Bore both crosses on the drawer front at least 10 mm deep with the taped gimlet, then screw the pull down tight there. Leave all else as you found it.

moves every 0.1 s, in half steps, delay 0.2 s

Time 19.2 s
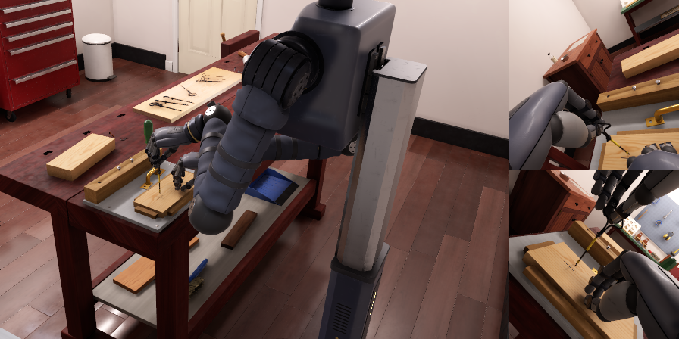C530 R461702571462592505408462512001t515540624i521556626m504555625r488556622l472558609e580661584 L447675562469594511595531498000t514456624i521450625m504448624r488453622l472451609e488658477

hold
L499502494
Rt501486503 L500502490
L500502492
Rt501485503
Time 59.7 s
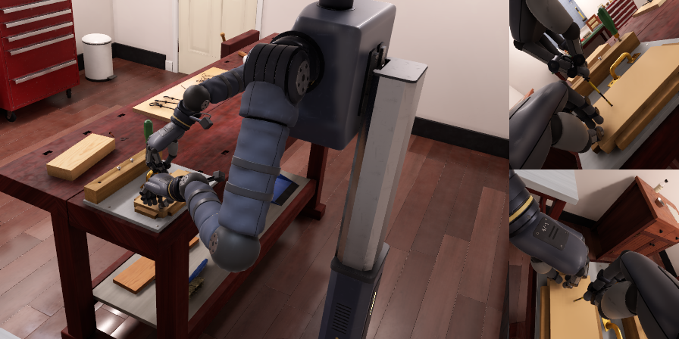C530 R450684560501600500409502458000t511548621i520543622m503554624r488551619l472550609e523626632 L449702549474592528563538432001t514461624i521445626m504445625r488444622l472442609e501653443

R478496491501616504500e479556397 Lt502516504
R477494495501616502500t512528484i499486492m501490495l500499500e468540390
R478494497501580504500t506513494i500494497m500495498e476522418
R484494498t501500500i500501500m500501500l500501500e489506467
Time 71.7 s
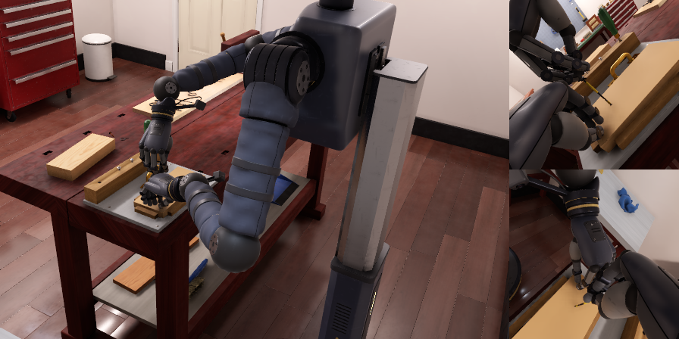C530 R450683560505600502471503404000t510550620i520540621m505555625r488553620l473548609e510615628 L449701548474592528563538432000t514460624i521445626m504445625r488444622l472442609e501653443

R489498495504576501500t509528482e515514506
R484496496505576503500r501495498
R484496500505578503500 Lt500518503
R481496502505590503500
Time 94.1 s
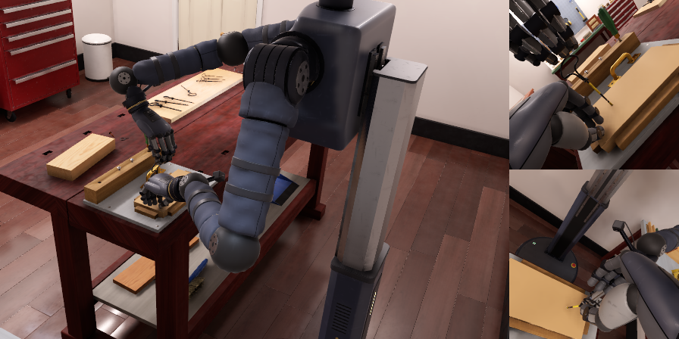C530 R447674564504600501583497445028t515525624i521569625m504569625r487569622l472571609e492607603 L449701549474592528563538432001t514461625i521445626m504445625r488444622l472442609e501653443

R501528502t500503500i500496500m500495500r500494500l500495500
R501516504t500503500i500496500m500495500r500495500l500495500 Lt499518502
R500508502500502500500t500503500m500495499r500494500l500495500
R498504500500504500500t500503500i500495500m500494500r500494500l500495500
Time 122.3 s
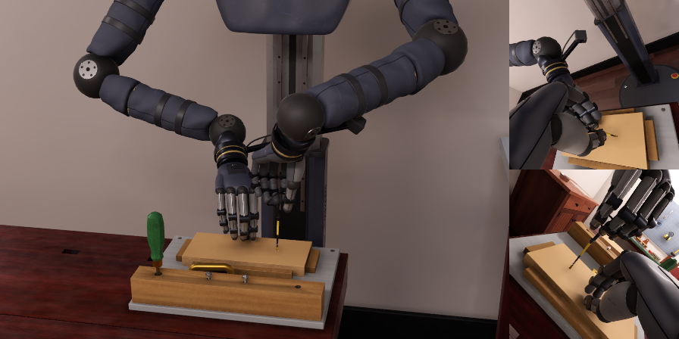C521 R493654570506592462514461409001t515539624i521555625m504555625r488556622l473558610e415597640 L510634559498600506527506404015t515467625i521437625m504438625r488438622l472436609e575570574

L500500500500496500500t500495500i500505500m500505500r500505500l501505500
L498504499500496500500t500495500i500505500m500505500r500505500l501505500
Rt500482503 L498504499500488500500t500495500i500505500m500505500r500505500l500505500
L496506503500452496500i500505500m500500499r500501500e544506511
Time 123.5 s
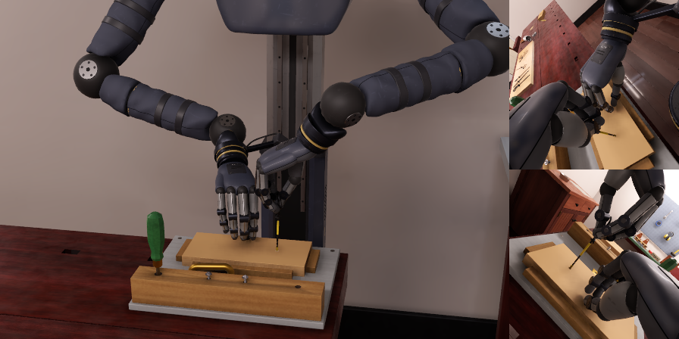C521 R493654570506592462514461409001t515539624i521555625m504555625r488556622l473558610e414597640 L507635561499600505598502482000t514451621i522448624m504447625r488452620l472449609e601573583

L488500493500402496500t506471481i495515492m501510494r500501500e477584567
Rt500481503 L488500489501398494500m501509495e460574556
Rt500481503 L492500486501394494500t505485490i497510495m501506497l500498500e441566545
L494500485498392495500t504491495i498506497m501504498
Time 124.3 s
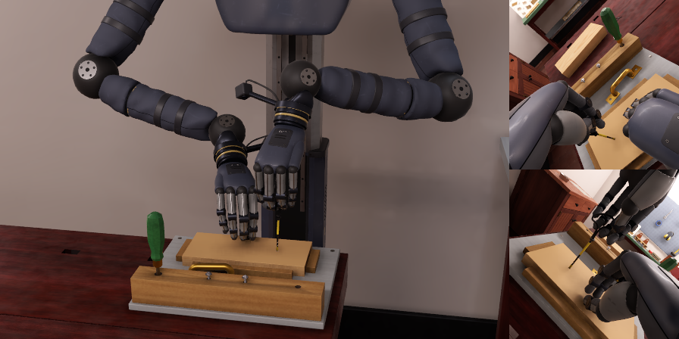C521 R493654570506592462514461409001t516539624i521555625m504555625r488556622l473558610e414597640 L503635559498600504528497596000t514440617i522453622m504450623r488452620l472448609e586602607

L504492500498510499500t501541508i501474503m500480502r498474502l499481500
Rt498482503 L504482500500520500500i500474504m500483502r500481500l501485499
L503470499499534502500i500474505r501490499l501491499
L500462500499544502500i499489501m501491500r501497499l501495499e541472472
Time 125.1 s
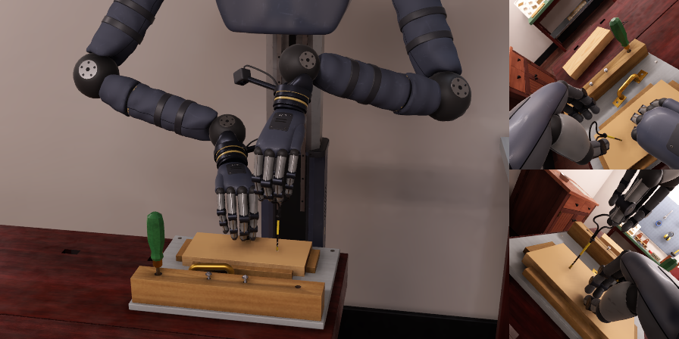C521 R493654570506592462514461409001t515539623i521555625m504555625r488556622l473558610e415597640 L503626559499600503539498592040t515481624i521426625m504426625r487424621l472423609e589599603

L511500504501610503500
Rt499482503 L511500501500606504500
L509500500500602504500e515436449
L508502498501600503500e496432441
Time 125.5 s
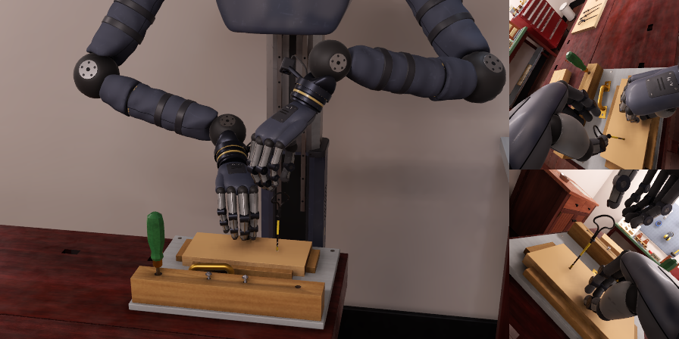C521 R494654570506592462514461409001t514539624i521555625m504555625r488556622l473558610e414597640 L505624561500600502590499544029t515475624i521431625m504431625r487430622l472428609e601587596

L511502492499602502500
L509500491499608502500
L508502493499614502500
Rt500481503 L508500490500618500500
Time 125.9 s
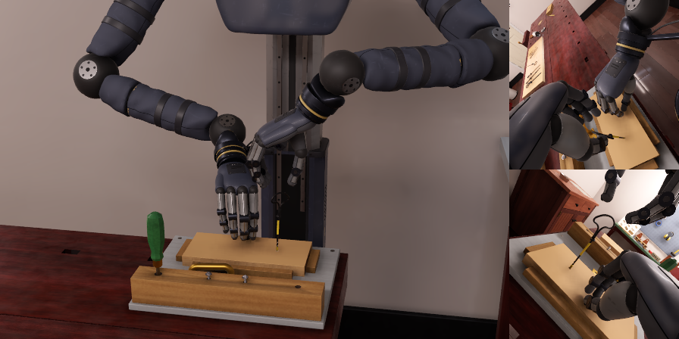C521 R493654570506592462514461409001t515539624i521555625m504555625r488556622l473558610e414597640 L508624561500600501596500470029t515475624i521431625m504431625r487431622l472428609e600575584

L505500487500618500500
L503500486498620499500e395468463
L501502489499594497500e419468473
L501500494499546497500
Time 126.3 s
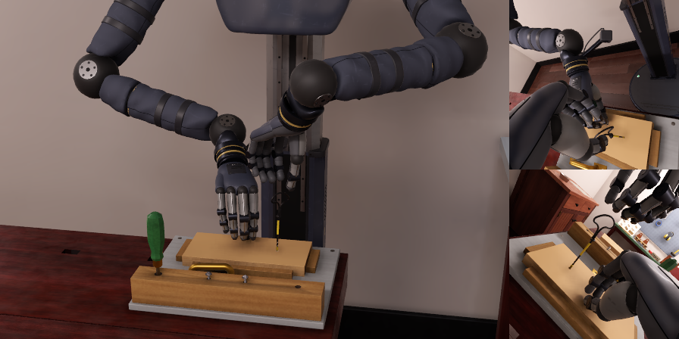C521 R493654570506592462514461409001t515539624i521555625m504555625r488556622l473558610e414597640 L509623559499600500540501408029t515475624i521431625m504431625r487431622l472428609e582571576

hold
hold
hold
Rt499482503 L499502497
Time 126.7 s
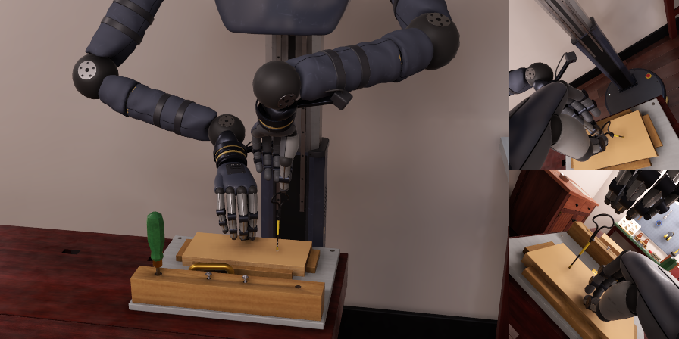C521 R493654570506592462514461409001t516539624i521555625m504555625r488556622l473558610e414597640 L509623558499600500498500400029t515475624i521431625m504431625r487431622l472428609e572567572

L499502497501494498500
L506504501504462500500
L511510504507426504500
L510524508507408504500
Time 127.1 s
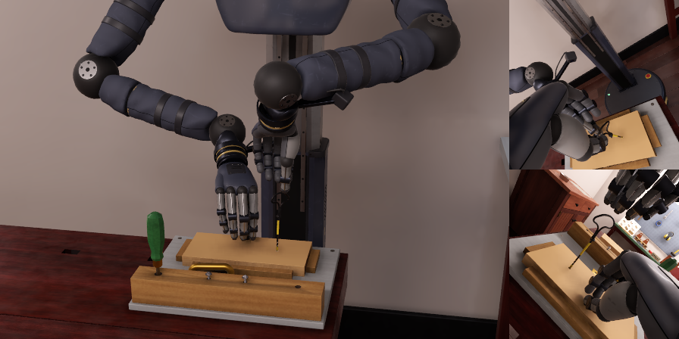C521 R493654570506592462514461409001t515539624i521555625m504555625r488556622l473558610e414597640 L510623558500600500500500400029t515475624i521431625m504431625r487431622l472428609e572567572

L501536510508410502500t500496500i500503500m500503500r500504500l500504500
L496540507506444501500t500495500i500509500m500509500r500505500l500505500
L495538504504480502500i500504500m500504500r500505500l500505500
L495530502t500496500i500504500m500504500r500505500l500505500
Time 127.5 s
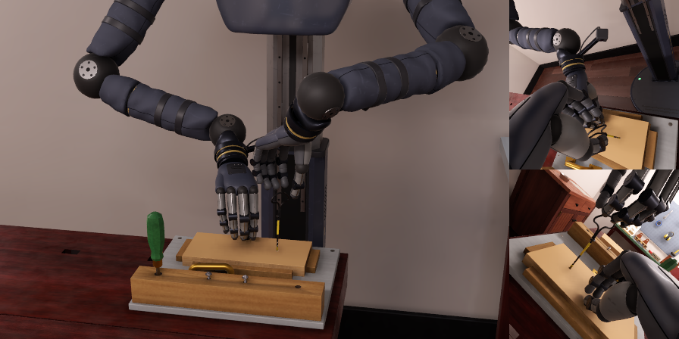C521 R494654570506592462514461409001t515539624i521555625m504555625r488556622l473558610e414597640 L511628560497600504557505418028t515474624i521432625m504432625r487431622l472429609e587574579

L496518500500500500500t500496500i500504500m500504500r500505500l500505500
L500508500500498500500t500496500r500505500l500505500
L503502499500496500500t500496500i500504500m500504500r500505500l500505500e505494498
L501500498500496500500t500495500i500504500m500504500r500505500l501505500
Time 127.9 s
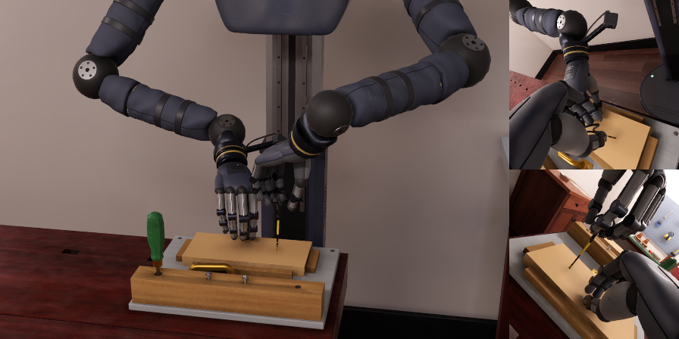C521 R493654570506592462514461409001t516539624i521555625m504555625r488556622l473558610e414597640 L510634561496600505564507423015t515469624i521439625m504438625r487438622l472436609e588578581

L498500499500496500500t500495500i500504500m500504500r500505500l501505500
L497504501500496500500t500495500i500505500m500505500r500506500l500505500
L498506499501488498500t500495500i500505500m500505500l500505500
L494506503502452496500t500495500i500505500m500505500
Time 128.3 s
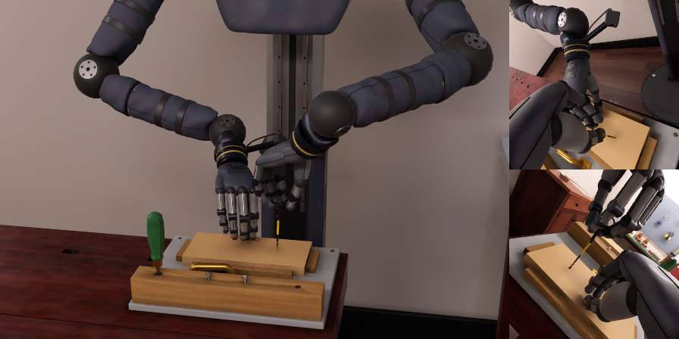C521 R493654570506592462514461409001t515539624i521555625m504555625r488556622l473558610e414597640 L510634561496600505566507425005t515463624i521444625m504444625r487444622l473442609e589577581

L489504508503414495500t501492497i499503498m500501499r500503500l500504500
L486502508503398495500t503475488i499511494m501505496
L484500505502398496500t506462478i498517490m501509494e554522548
L480498503502400496500t507462476i498519490m501512494e526554565
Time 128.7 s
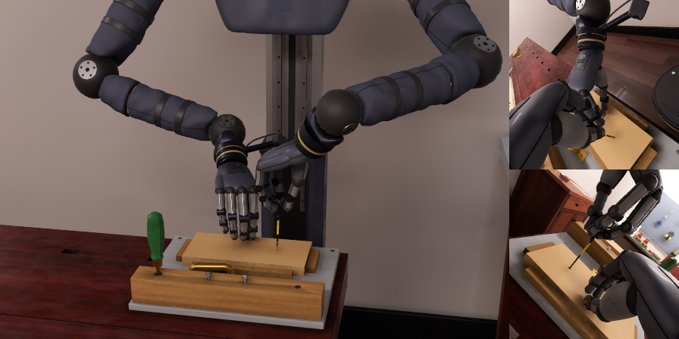C521 R493654570506592462514461409001t515539624i521555625m504555625r488556622l473558610e414597640 L509635562497600505588505452000t515461625i521449625m504447626r487449622l472448609e596579585

L480498498502400496500r500501500e499576577
L482498495503396495500t507472482i497517491m501510495e479574571
Rt499482504 L485498490501394494500t508470480i497519490m501510495e458566559
L485498485501394494500
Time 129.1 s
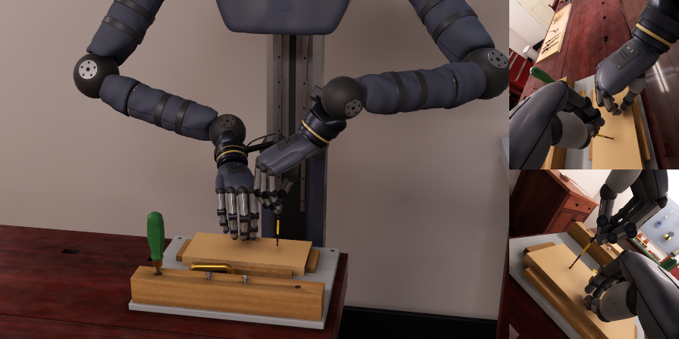C521 R493654570506592462514461409001t515539624i521555625m504555625r488556622l473558610e414597640 L505636563497600505597502524000t513451621i522449624m503447624r487451622l472449609e602589598

L486498483501390494500
L492496486500414496500t504485492i498508496m501506497
Lt500501501i500499501m501500500
L502496496499498497500t500503501i501497501m500499500r500499500l500498500
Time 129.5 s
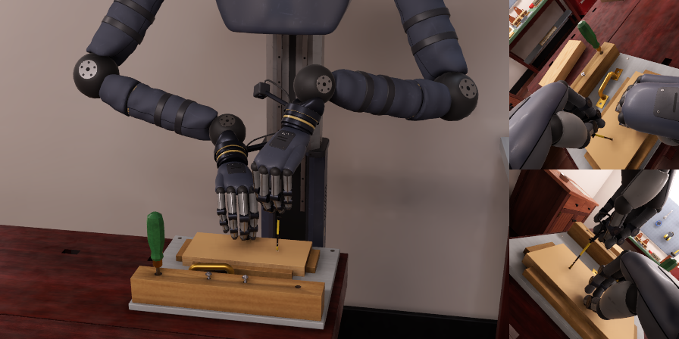C521 R493654570506592462514461409001t515539625i521555625m504555625r488556622l473558610e414597640 L502636561497600505551498586000t513449620i522452623m502447625r487451622l472450609e589603610

L503490499498512499500t501503500i501497500m500497500r500498500l500497500
L503482499498522499500t501504500i501497499m500497499r500495500l500495500
Rt499482502 L504470502500536500500t501510501i501491500m500493499r500492500l499489500
L504460502499544502500t502521503i501484501m501485499r500477499l500482500
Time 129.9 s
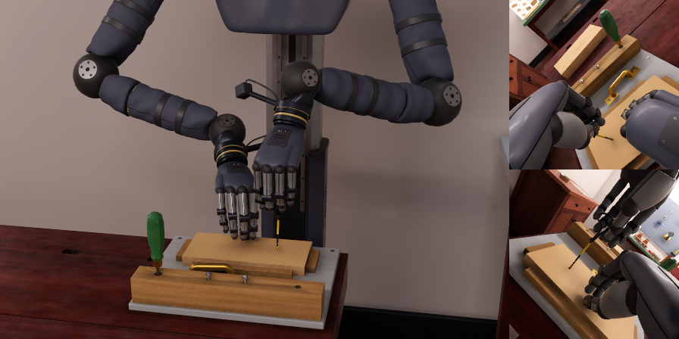C521 R494654570506592462514461409001t515539625i521555625m504555625r488556622l473558610e414597640 L502634560497600504539498592000t512452621i523449624m502444626r487449623l472448609e586605612

L505456503499546502500t502524503i499480501m502482499r501481499l500483500
L507462504499562502500t502511502i498493501m502495500r501493499l501493500
Rt499482503 L512482507499588502500t501504501i498498501r500501499l501498500
L515498506497604501500m500505501
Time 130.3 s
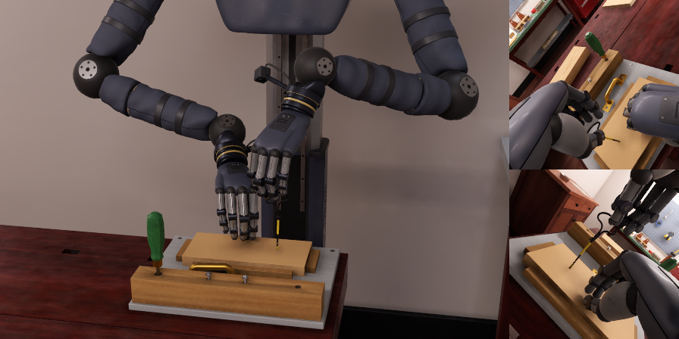C521 R493654570506592462514461409001t515539624i521555625m504555625r488556622l473558610e414597640 L503626561497600503564499577024t514471623i523434625m503429625r487430622l472431609e593599606

L517502502496608503500i499500500
L516502500498610504500t500501500
L516502495499612502500
L514502492499614502500
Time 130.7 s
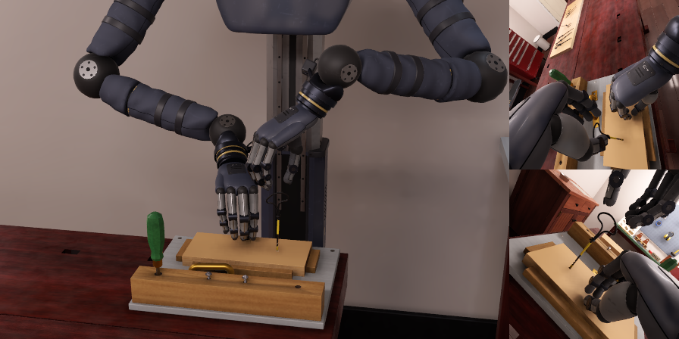C521 R494654570506592462514461409001t515539623i521555625m504555625r488556622l473558610e415597640 L506624562499600502599500515028t515475624i521432626m504431625r487431621l473429609e601587596

L512502491500616500500
L511502488498618499500e419460439
Rt500483504 L509502484498620499500e409454441
L507500483499608497500e410460455
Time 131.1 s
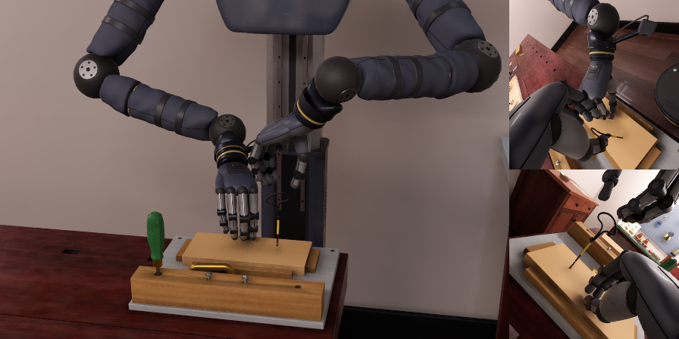C521 R493654570506592462514461409001t515539623i521555625m504555625r488556622l473558610e415597640 L510624561499600501577501437029t515476624i521432625m504431626r487431621l473429609e592580584

L503500490501566498500
hold
hold
Rt498482503
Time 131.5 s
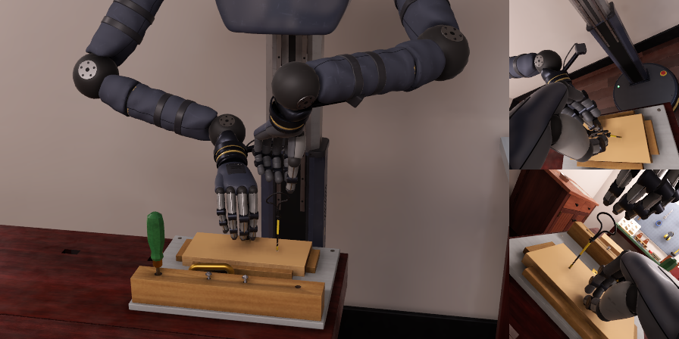C521 R493654570506592462514461409001t516539624i521555625m504555625r488556622l473558610e414597640 L511624558499600500516500401029t515476624i521432625m504431626r487431621l473429609e576572575

hold
hold
L494512494504518500500
L491526488510546503500t500499500m500501500e443474483
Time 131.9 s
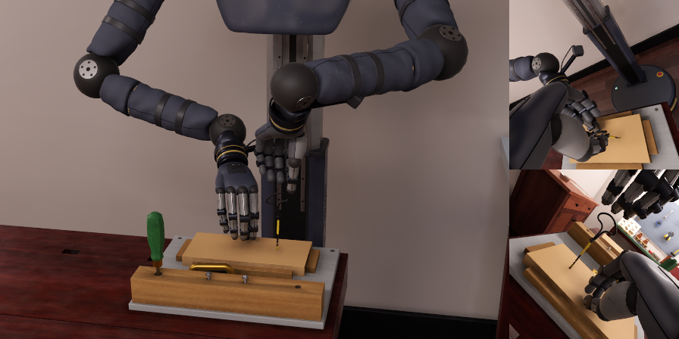C521 R494654570506592462514461409001t515539624i521555625m504555625r488556622l473558610e414597640 L511624559499600500515500401029t515476624i521432625m504431626r487431621l473429609e576572575

L491536488509546505500t500495500i500505500m500505500r500508500l500505500e443472483
L495538493504524502500m500505500r500507500e466492495
L498532499t500495500i500505500m500506500r501504500l500505500
L503520499t500496500i500505500m500506500r501504500l500506500
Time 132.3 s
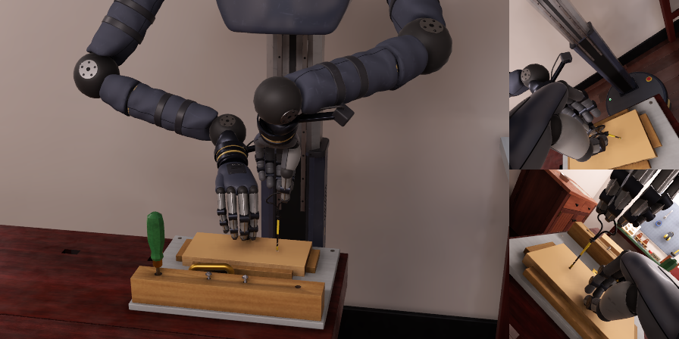C521 R493654570506592462514461409001t515539624i521555625m504555625r488556622l473558610e415597640 L510629557498600505491505400027t515474624i521433625m504432626r487432621l473430610e567569573

L501512498500498500500t500496500i500505500m500506500r500504500l500506500
L500506500500496500500t500496500i500505500m500506500l500506500
L498502499500496500500t500496500i500505500m500506500r500504500l500506500
L498500499500494500500t500496500i500505500m500506500r500504500l500506500
